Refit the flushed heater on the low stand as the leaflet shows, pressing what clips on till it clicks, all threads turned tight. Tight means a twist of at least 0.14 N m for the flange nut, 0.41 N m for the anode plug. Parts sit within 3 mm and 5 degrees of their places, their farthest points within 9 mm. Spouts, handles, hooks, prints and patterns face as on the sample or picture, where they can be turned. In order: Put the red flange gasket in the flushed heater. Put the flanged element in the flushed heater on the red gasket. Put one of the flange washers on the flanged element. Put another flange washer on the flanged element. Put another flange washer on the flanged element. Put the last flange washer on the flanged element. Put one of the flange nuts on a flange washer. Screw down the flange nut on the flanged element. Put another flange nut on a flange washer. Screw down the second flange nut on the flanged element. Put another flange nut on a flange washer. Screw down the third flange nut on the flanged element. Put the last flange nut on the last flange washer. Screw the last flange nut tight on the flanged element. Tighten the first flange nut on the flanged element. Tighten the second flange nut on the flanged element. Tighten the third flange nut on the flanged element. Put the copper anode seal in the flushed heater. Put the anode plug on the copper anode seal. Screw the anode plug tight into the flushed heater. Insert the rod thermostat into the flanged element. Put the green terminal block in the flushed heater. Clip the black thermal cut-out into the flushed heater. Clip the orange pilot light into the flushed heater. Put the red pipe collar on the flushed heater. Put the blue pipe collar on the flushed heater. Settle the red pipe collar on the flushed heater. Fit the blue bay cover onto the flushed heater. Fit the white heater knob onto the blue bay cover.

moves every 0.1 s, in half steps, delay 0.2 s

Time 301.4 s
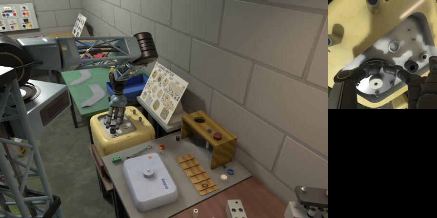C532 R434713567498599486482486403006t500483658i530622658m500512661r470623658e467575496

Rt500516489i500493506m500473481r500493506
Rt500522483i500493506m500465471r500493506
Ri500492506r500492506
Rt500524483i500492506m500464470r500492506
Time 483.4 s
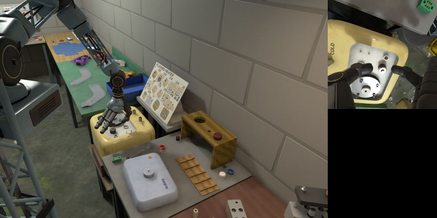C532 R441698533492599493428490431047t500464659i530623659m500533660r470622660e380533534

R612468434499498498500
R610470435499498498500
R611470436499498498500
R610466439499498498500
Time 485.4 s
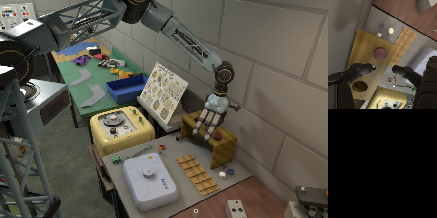C532 R566668484495600494436492424048t500463658i530622659m500535660r470625657e458533502

hold
hold
hold
hold
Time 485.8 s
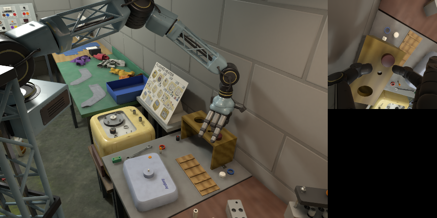C532 R571670486497600495437494423048t500463658i530622659m500535660r470625657e461536501

hold
hold
R474502478498502501500
hold
R472508470497506504500
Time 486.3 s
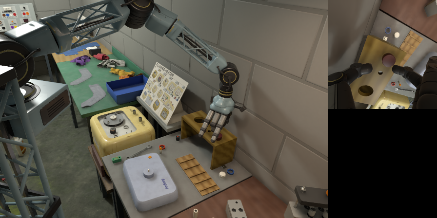C532 R571670486498600495437495422048t500463658i530622659m500535660r470625657e460536501

hold
hold
R471518456496500505500
R469518453494490506500
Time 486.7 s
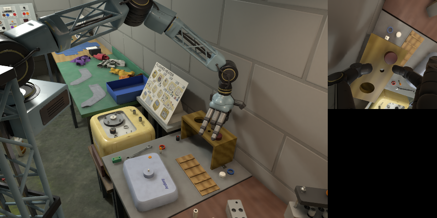C532 R571668488499600496439496421048t500463658i530622659m500535660r470625657e460534501

R468518447494480506500
R467520445493476508500
R466520443493474508500
R467520445492474507500
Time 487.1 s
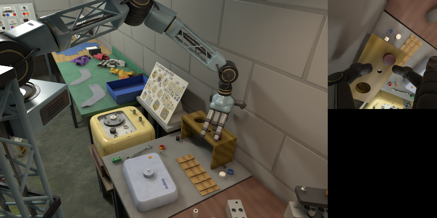C532 R571668486499600495448495415048t500463658i530622659m500535660r470625657e460534501

R467520445494476506500
R467518452494480506500
R469516456494486506500
R471516459494492506500
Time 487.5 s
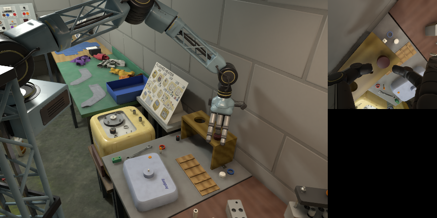C532 R570669482499600492469492405048t500463658i530622659m500535660r470625657e461532499

R471516464496498505500
hold
R474514469
hold
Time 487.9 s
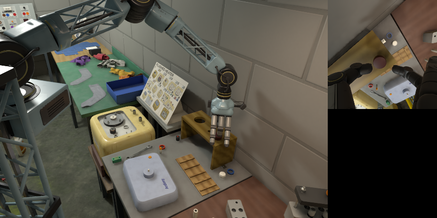C532 R569670479499600491480491402048t500463658i530622659m500535660r470625657e461531499

R475516471
R473524472496498505500
R472532474497490506500
R473542476498482505500
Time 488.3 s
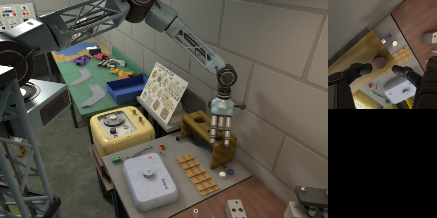C532 R569670479499600491481491402048t500463658i530622659m500535660r470625657e461531499

R477548474498480505500e576604442
R476548472497488504500
R474542473
R473532472
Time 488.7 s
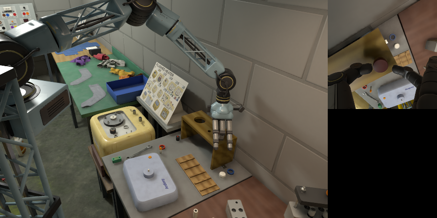C532 R569676480500600491497491400048t500463658i530622659m500535660r470625657e463534498

R475524471
R475520471
R474518469
hold
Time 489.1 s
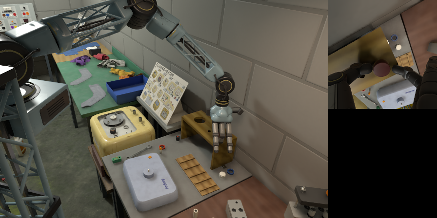C532 R569679480500600491498491400048t500464657i530622659m500535660r470625657e463537498

Rt500500501i500502498m500498500
Rt500504501m500495500
hold
Ri500503497m500495500
Rt500505500m500495500
Rt500502500m500499500
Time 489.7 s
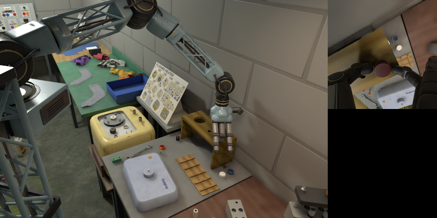C532 R569680481501600492498492400042t500466658i530621660m500531660r470625657e463537498

Rt500509497i500502498m500487494r500497503
Rt500517492i500499501m500473485r500493506
Rt500524488i500495504m500464477r500493506
Ri500493506m500466479r500492506
Rt500525488i500492506m500465480r500492506
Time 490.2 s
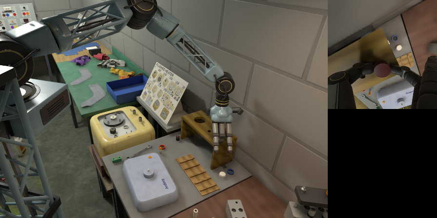C532 R569680481501600491498491400035t500469657i530620661m500527659r470622659e463537498

Ri500493505r500492506
Ri500495503r500492505
R472518465t500524487r500492505
R471518464i500501499r500492505
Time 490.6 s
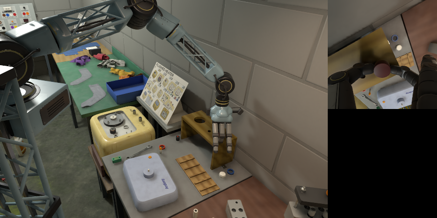C532 R569680481501600491498492400034t500470658i530610669m500527658r470613667e463537498

R471516464r500492505
R471504464
R472488465
R472460465
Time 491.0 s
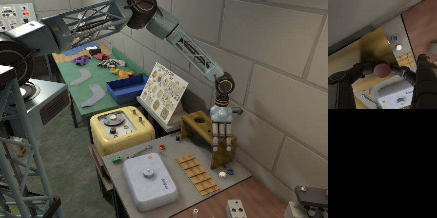C532 R569680481501600492498492400034t500470658i530603673m500527659r470603673e463536498

R472436465
R472418465
R468412467495506507500
R447424479495504507500
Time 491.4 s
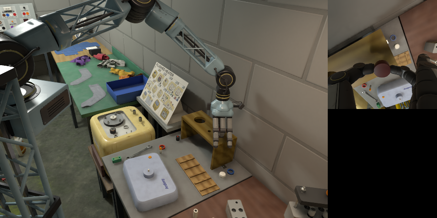C532 R569670481501600492498492400034t500470658i530603673m500527659r470600675e461529498

R420448492494502506500e527522483
R392480507496500505500e515528498
R379504521496500505500
R381516529496498505500
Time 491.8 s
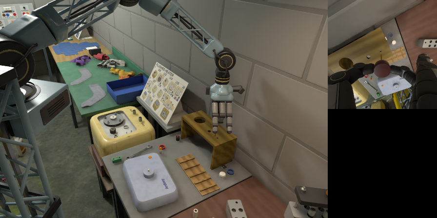C532 R564651481500600491499491400034t500470658i530603673m500527659r470600675e453515500

R388518537497496504500
R393516545498494501500
R398514552498494501500
R400514555500494500500
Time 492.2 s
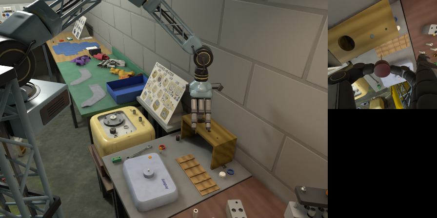C532 R540653487499599490501490401034t500470658i530603673m500527659r470600675e438507507

R399516553500494500500
R399516553500494500500e512538514
R399514553498494501500e510538515
R398516556498494501500e514534513
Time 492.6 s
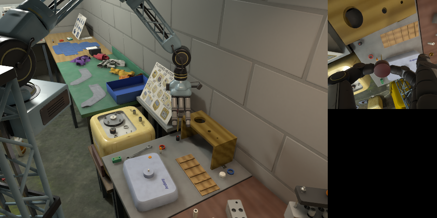C532 R519656496499599490506490401034t500470658i530603673m500527659r470600675e424502512

R399516558500494500500e515530510
R400518559500494500500
R401518561498494501500
R403516565498494501500
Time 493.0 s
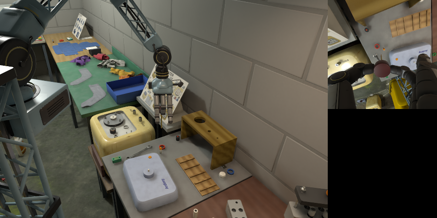C532 R499658506500599490510490401034t500470658i530603673m500527659r470600675e410500517

R406516566500494500500
R407516567501494502500
R407518572501492502500
R408518573500492500500
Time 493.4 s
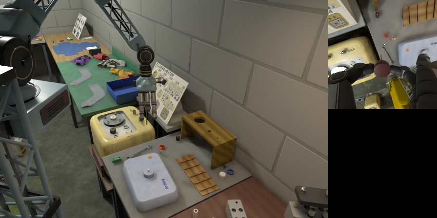C532 R479661518500599489515489402034t500470658i530603673m500527659r470600675e394500520

R411518574500494500500
R413518575500494500500e510536518
R413518575500494500500e511536517
R413518578500494500500
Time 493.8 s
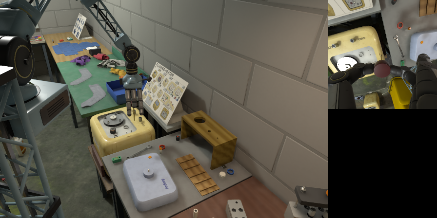C532 R461664532500599490520490402034t500470658i530603673m500527659r470600675e380503523

R413520575500494500500t500524485m500465480
R413520575500494500500
R415522574500494500500
R418526575500494500500
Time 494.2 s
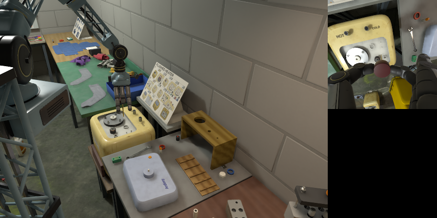C532 R443667547501599490524490403034t500470658i530603673m500527659r470600675e364509526

R422530570500494500500
R434534559500494500500
R450536546
R473534529501498502500
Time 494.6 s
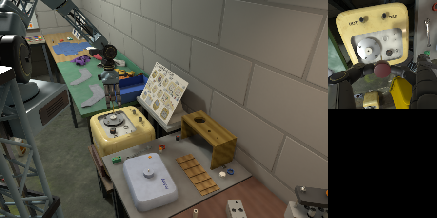C532 R426672562502599490528490405034t500470658i530603673m500527659r470600675e352516527

R493532516
R505522509
hold
hold
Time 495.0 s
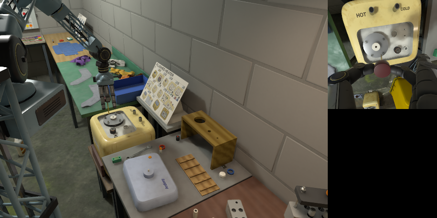C532 R418677567502599490530490405034t500470658i530603673m500527659r470600675e350523529

hold
hold
hold
R509508509
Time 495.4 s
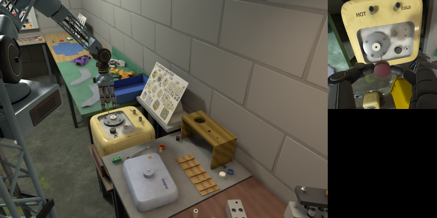C532 R418678567502600490530490405034t500470658i530603673m500527659r470600675e353525530

R514508508
R516510509498500501500
hold
hold
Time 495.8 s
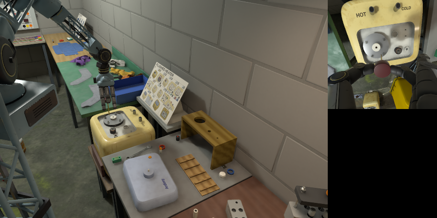C532 R419678567502600490530490405034t500470658i530603673m500527659r470600675e356527531

hold
hold
hold
hold
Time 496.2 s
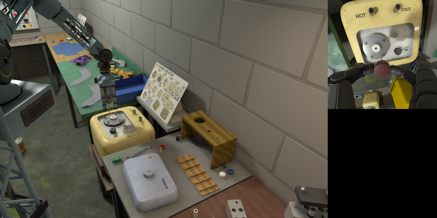C532 R420679568502599490530490405034t500470658i530603673m500527659r470600675e358529532

hold
hold
hold
hold
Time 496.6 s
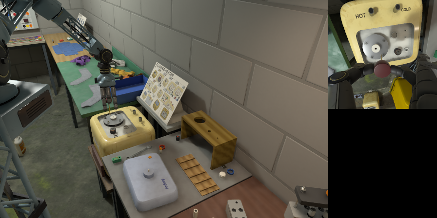C532 R420679568502599490530490405034t500470658i530603673m500527659r470600675e360529532

R499502507
hold
hold
hold
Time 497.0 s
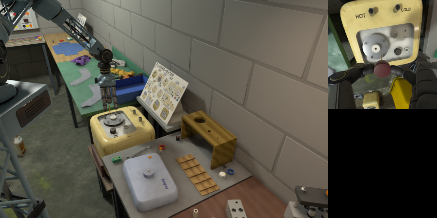C532 R420679568502599490530490405034t500470658i530603673m500527659r470600675e360530532

hold
R499502507t500524485i500505497m500465481
hold
hold
hold
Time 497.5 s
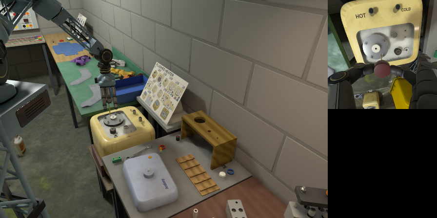C532 R420679568502599490530490405034t500470658i530604673m500528659r470600675e360530532

hold
hold
R496502505
hold
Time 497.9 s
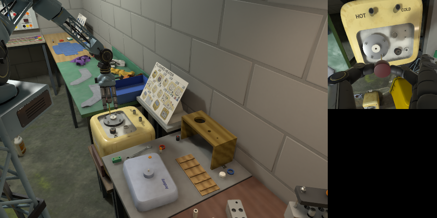C532 R420679568501599490530490405034t500470658i530608671m500528659r470600675e360530532

hold
R497500506
hold
R498502505
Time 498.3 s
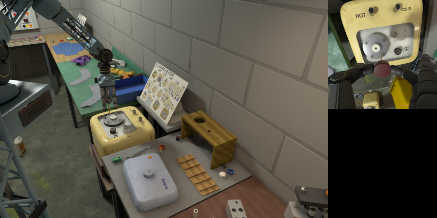C532 R420679568501599490530490405034t500470658i530608671m500528659r470600675e359529532

hold
hold
hold
hold
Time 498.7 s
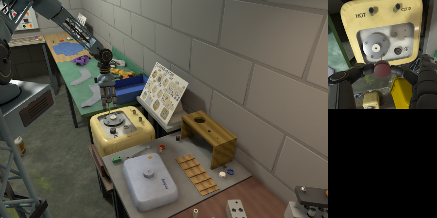C532 R419679568501599490530490405034t500470658i530608671m500528659r470600675e358528532

hold
hold
R499502507500482500500
R498502505500464500500
R500504504500444500500e518434483
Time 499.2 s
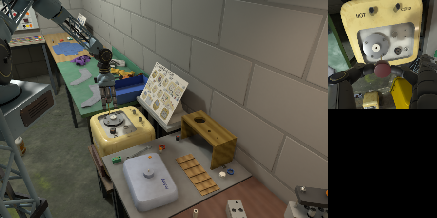C532 R419679568502599490531490405034t500470658i530608671m500528659r470600675e358528532

R500504504500430500500
R498504505500420500500
R498502505500418500500
R500502504500416500500
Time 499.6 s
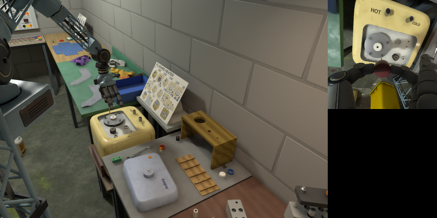C532 R419679568506599492568490427034t500470658i530608670m500528659r470600675e359526531

R500504504501416502500
R501504506501416502500
R503504505501418502500
R503504505499418503500
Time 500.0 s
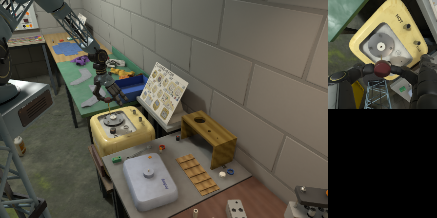C532 R419679567510599497597490480034t500470658i530608670m500528659r470600675e367519530

R503504505498418501500
R503504505501418502500
R500504504501418502500
R500504504499416503500
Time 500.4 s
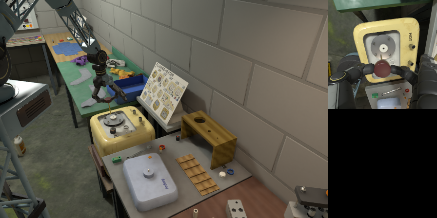C532 R419678568510599503591490539034t500470658i530608670m500528659r470600675e379514528

R500504504499416503500
R499504503499418503500
R498502501498418501500
R496502502500418500500
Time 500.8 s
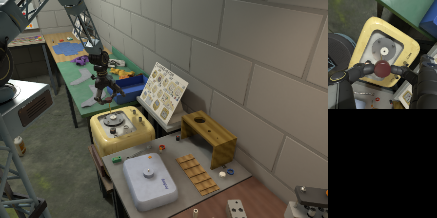C532 R420679568505600508552491585034t500470658i530608670m500528659r470600675e394510525

R492502502501418502500
R491500500499426503500
R490498499498436501500
R486498499499450498500
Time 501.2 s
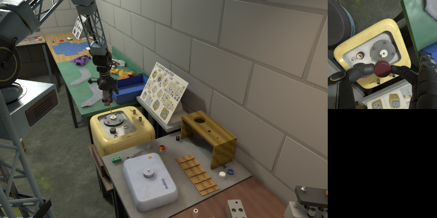C532 R421679568499600509495491599034t500470658i530608670m500528659r470600675e406508522

R484498500499464498500t500524484m500465482
R480498497500480500500
hold
hold
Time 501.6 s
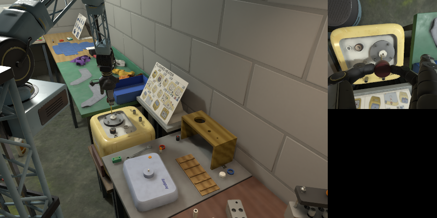C532 R422679569496600508463491592034t500470658i530608670m500528659r470600675e409506520

hold
hold
R507512505
R511512508
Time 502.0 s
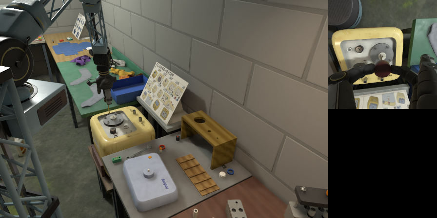C532 R418677567497600509462491592034t500471657i530608670m500528660r470600675e407504520

R511514512497500499500
R510518515
R510520518496500500500
R511520519
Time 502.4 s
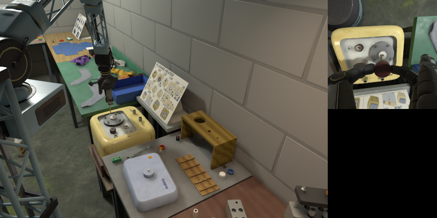C532 R420679569497600508462491592034t500471657i530608670m500528660r470600675e409506520

R508518518497500499500
R503514514
R499510510
R494508506
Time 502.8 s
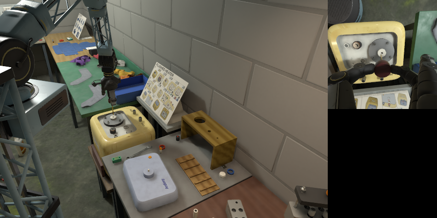C532 R424682572497600506462493592034t500471657i530608670m500528660r470600675e411510521

hold
R495506503497500499500
hold
hold
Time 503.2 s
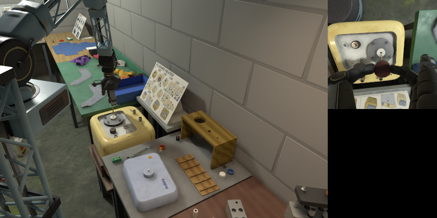C532 R423682573497600506462493592034t500471657i530608670m500528660r470600675e409510522

hold
hold
hold
R495508498
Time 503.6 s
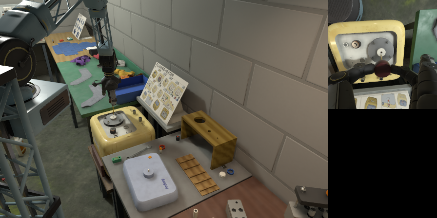C532 R424682573497600506462494592034t500471657i530608670m500528660r470600675e409510522

R494508497
hold
hold
hold
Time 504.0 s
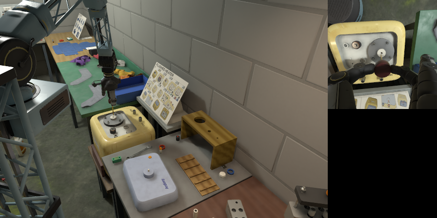C532 R423683572497600506462494592034t500471657i530608670m500528660r470600675e409510522

R495518503
R490532503
R490546503
R495552503
R498556501
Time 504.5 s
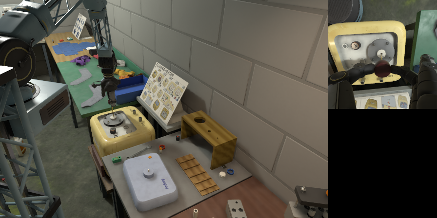C532 R423685572497600505462494592034t500471657i530608670m500528660r470600675e409513523

R498556501
R496556500
R496556500
R496552502
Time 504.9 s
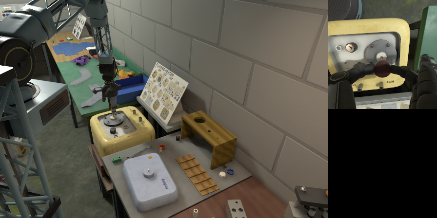C532 R422695573497600505462494592034t500471657i530608670m500528660r470600675e409521526

R496546500
R496538502
R496532500
R497524499
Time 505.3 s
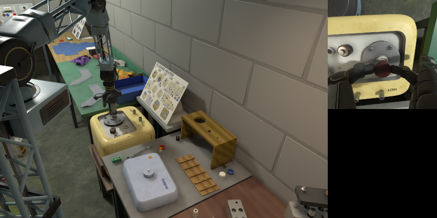C532 R422705573497600505462494592034t500471657i530608670m500528660r470600675e409530529

R497520499
R498518501
R496520502
R496524502
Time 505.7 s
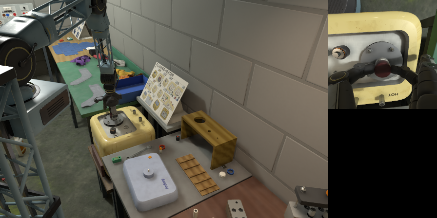C532 R422710573497600506462494592034t500471657i530608670m500528659r470600675e409534530

R496528500t500523489m500463478
R497528499
hold
hold
